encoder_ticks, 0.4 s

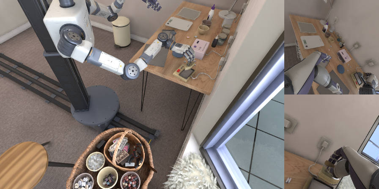R joints 54 8 -54 71 -32 -87 86, 755 -146 869, 58 -34 -74, 52 -54 66, 12, tips 15 35 124, 21 62 125, 5 61 125, -12 57 121, -28 60 109. L joints 36 42 0 119 59 -89 93, 562 248 1021, 32 -81 -49, -80 -51 32, 96, tips 15 12 123, 21 -106 124, 4 -106 125, -13 -107 122, -28 -104 102. Torso joints 581. Base. Camera 351 -966 1591, 6 61 -79, 99 -10 0
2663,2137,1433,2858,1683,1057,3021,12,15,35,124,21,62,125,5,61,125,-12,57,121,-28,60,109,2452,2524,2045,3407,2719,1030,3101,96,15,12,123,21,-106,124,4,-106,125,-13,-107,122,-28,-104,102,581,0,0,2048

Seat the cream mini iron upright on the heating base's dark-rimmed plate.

2653,2143,1438,2857,1702,1079,3008,0,16,50,119,21,54,122,4,57,123,-12,56,121,-28,60,109,2452,2524,2046,3408,2719,1030,3101,96,15,12,123,21,-106,124,4,-106,125,-13,-107,122,-28,-104,102,581,0,0,2048
